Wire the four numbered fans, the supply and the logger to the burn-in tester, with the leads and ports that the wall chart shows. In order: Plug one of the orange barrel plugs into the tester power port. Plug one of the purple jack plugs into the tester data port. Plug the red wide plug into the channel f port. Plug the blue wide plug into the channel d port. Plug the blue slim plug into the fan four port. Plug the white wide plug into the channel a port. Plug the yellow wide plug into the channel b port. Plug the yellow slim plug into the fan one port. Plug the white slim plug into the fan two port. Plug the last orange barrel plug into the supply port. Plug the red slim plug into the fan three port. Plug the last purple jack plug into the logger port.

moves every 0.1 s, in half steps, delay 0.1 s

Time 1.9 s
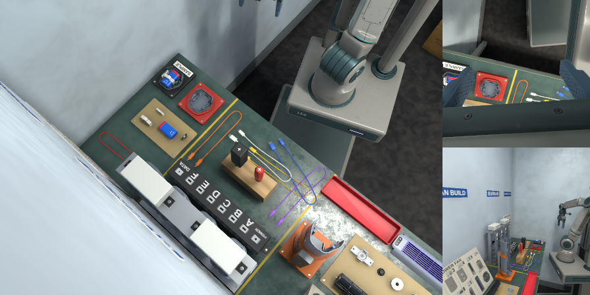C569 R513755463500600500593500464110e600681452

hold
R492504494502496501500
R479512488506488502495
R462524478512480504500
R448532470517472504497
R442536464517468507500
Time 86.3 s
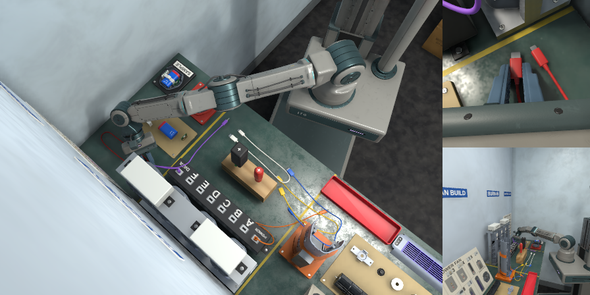C569 R417834355528574439409500459015e486768397

R501454506499496504500e504468488
R499446509498492506500e507468490
R502442511497492508500
R499424512497490510500
R504416512497490510500
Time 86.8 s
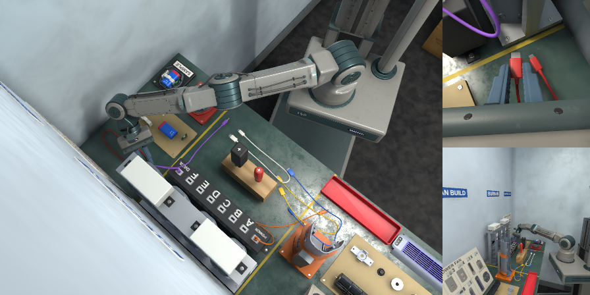C569 R417819357526575439411494454015e488757394

R502400511496488512500
R504394512495488514500
R504386515494486518500
R506382516494482523500
R508380513493480524500e526434501
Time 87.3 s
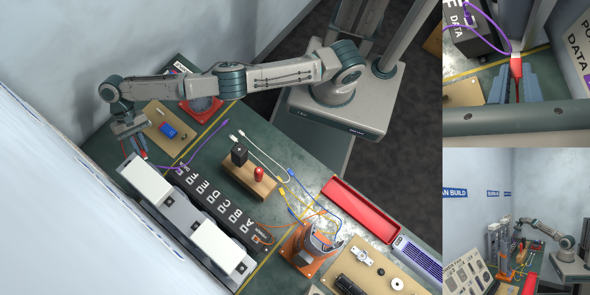C569 R417795360523576439418481446015e492739394

R509382511491480526500
R513384506493482527500
R517380504492482529500
R519382501492480529500
R520384500491480530500
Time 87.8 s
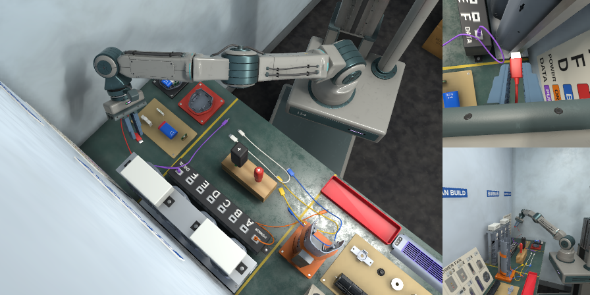C569 R420762362514576437437457435015e500722394

R522386496492480531500e540442499
R528384495491480533500e543442499
R532386493491478533500e548444502
R537388497491478533500e551440504
R544392497491478533500e555440505
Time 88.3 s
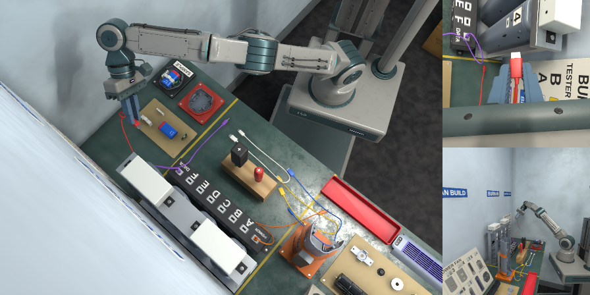C569 R426736361505574433462440430015e511707395

R550396502491478533500e560440506
R557402509491480530500
R563410518490480527500
R570420523490480525500
R574428528491480523500
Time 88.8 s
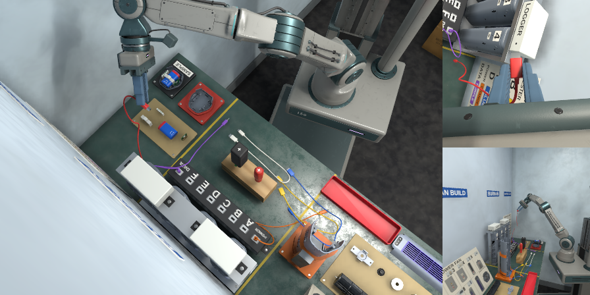C569 R442710363498568427495427432015e528692398

R580436535490480520500
R586444542489478519500
R590458549488478516500
R595470553488480514500
R597484557486480510500
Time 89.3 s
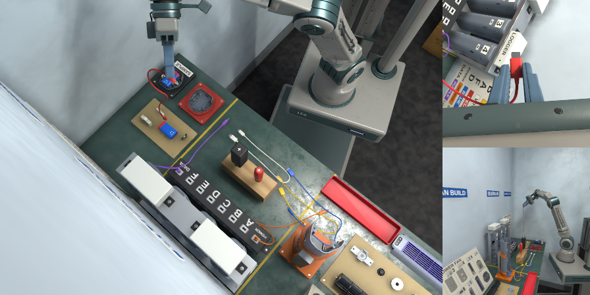C569 R461698372500561421517422439015e549680408

R599494561484480508500
R596508561481480509500
R594520557480482508500
R588532553480484508500
R578536546480486508500
